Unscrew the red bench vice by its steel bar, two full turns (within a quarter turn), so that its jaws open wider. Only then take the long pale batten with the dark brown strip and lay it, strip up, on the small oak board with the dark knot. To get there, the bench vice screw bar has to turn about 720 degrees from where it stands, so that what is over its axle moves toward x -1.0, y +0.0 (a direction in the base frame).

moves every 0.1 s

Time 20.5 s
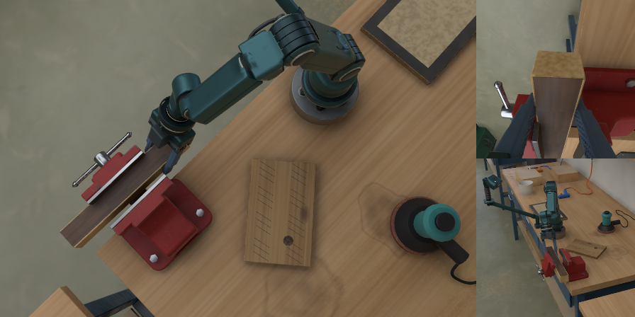C579 R460734296465588468567499426046

hold
hold
hold
hold
R505500496
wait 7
R505500495
R505500495501503500500
hold
hold
hold
hold
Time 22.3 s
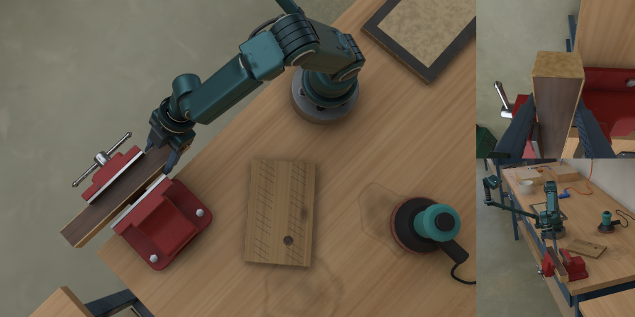C579 R461734296465588468566499425046

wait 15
R505500496
hold
hold
hold
hold
hold
hold
hold
R505500496
hold
hold
hold
hold
hold
R505500496501503500500
hold
hold
hold
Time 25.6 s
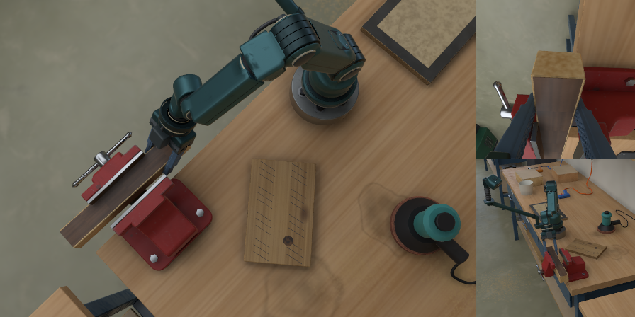C579 R461734295465588468566499425046

hold
hold
hold
R505500496
hold
hold
hold
hold
R506500495
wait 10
R505500496
hold
hold
hold
hold
hold
hold
hold
hold
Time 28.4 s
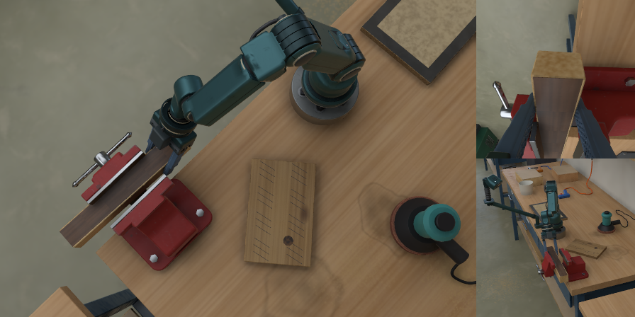C579 R461734295465588468566499425046

R505500496
hold
hold
R505500496500503500500
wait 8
R505500496
hold
hold
hold
hold
hold
R506501496
hold
hold
R506501496501503499500
hold
hold
hold
hold
hold
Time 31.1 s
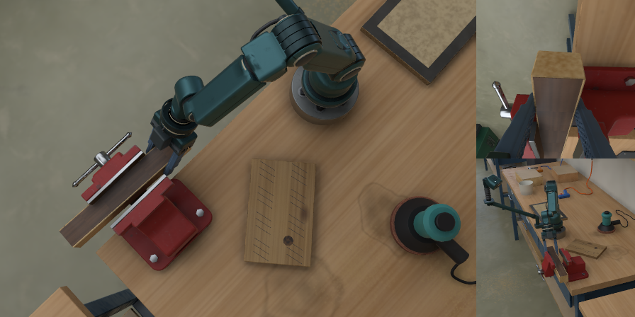C579 R461734295464588469565499424046

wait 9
R505501496
hold
hold
hold
hold
hold
hold
hold
R505501496
hold
hold
hold
hold
hold
hold
hold
R505501496
hold
hold
hold
hold
R505501496501503500500
hold
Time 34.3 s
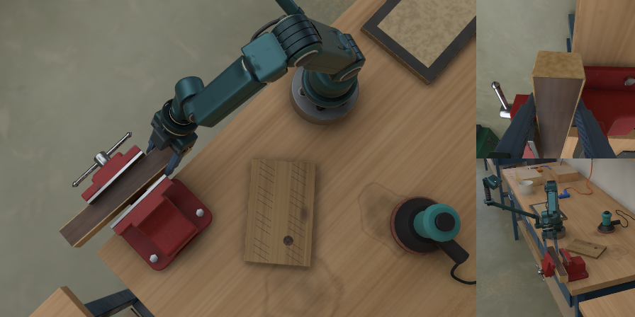C579 R461734295464588469565499424046

hold
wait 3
R505501496
hold
hold
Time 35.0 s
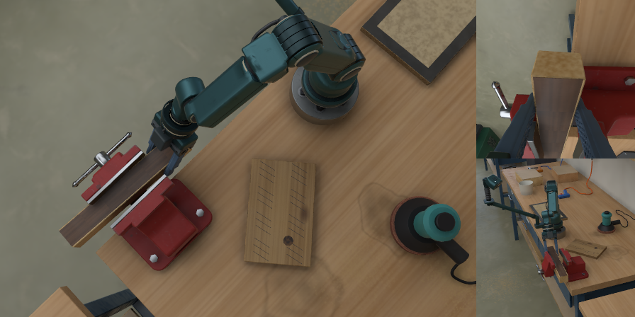C579 R461734295464588469564500424046

hold
hold
hold
R505501496
hold
hold
hold
hold
R505501496500503499500
hold
hold
hold
hold
R505501496
hold
hold
hold
R505501496
hold
hold
hold
R506501496
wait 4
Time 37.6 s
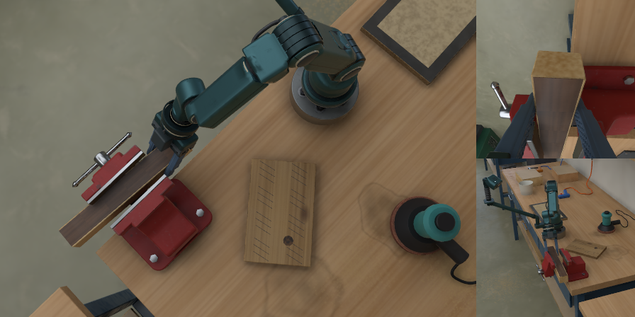C579 R461734294464588469564499423045

hold
R505501496501503500500
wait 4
R505501496
hold
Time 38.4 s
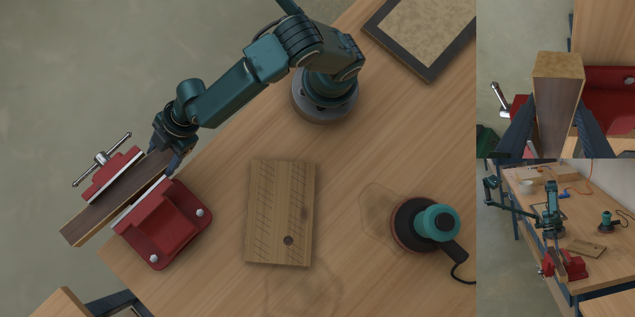C579 R461734294464588469564499423045

hold
hold
hold
R505501496
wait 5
R505501496500503499500
hold
hold
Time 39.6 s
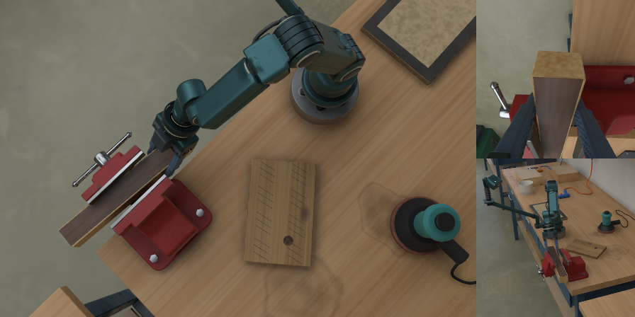C579 R462734294464588470563499422045

hold
R505501496
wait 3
R505501496
hold
R505501496501503500500
hold
hold
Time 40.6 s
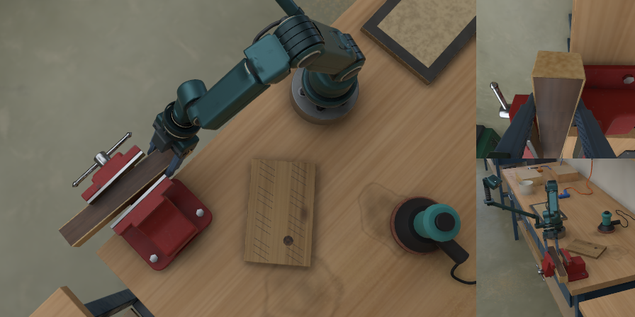C579 R462734294463588470563499422045

R505501496
hold
hold
hold
R506501496
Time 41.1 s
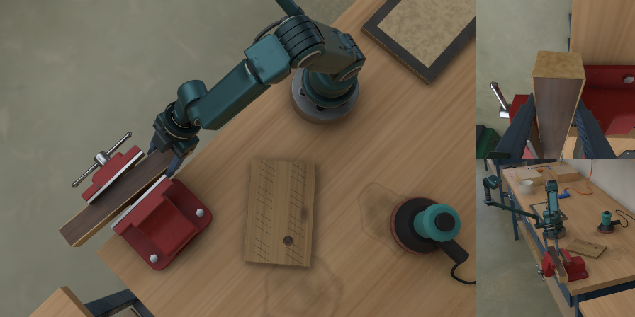C579 R462734294463588470563500422045

R506501496500503499500
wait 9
R505501496
hold
R505501496500503500500
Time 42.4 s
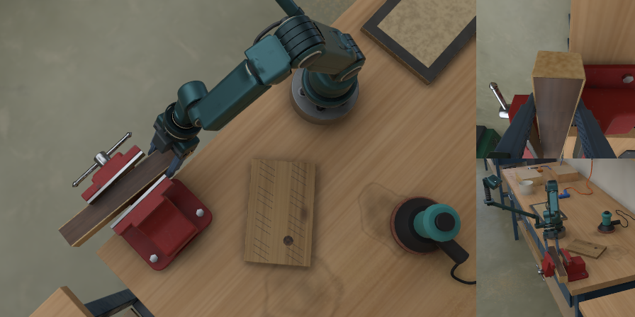C579 R462734294463588470562499422045

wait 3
R505501496
hold
hold
R505502496501503499500
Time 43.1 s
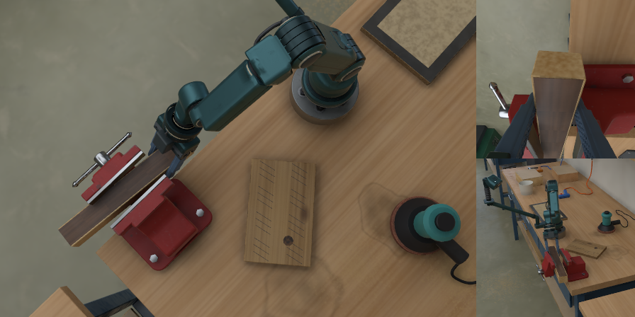C579 R462734294463588470562499421045

hold
hold
R505502496
hold
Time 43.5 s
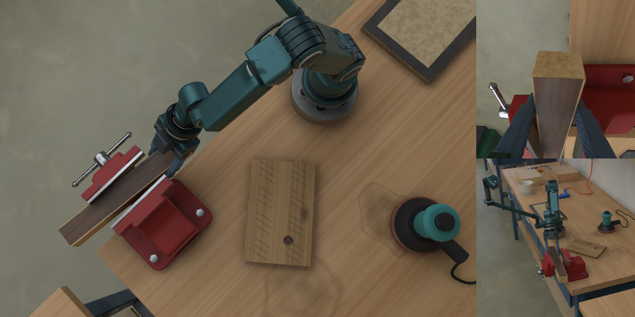C579 R462734293463588470562499421045

R505502496500503500500
hold
hold
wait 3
R505502496500503499500
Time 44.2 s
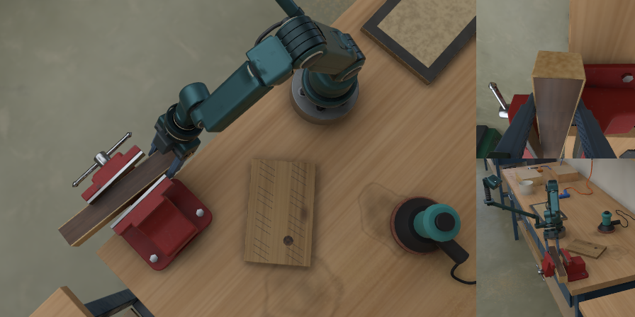C579 R462734293462588471561500421045

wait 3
R505502496
hold
R505502496500503499500
hold
hold
R505502496
hold
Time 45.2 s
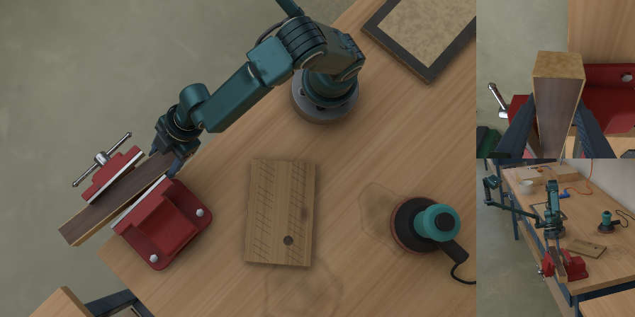C579 R462734293463588471561499420045

hold
R505502496500503500500
hold
hold
R505502496
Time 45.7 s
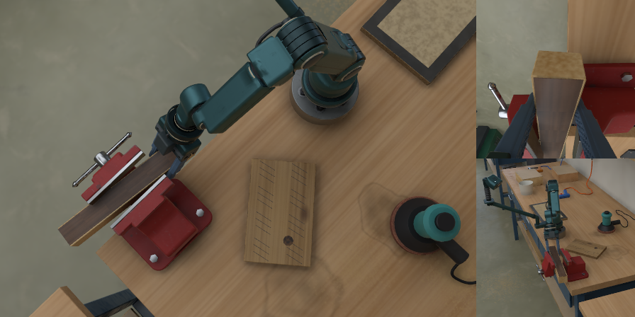C579 R462734293462588471560500420045

R505502496500503499500
hold
hold
hold
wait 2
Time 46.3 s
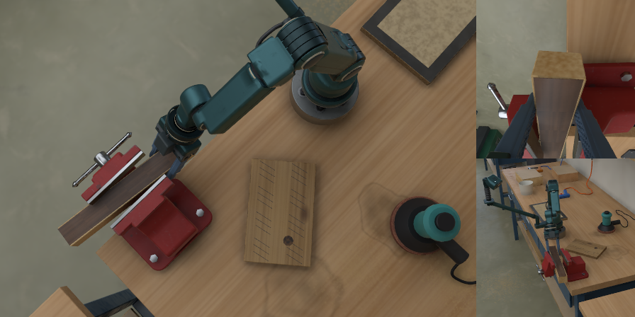C579 R463734293462588471560499420045

R505502496500503499500
hold
hold
R505502496
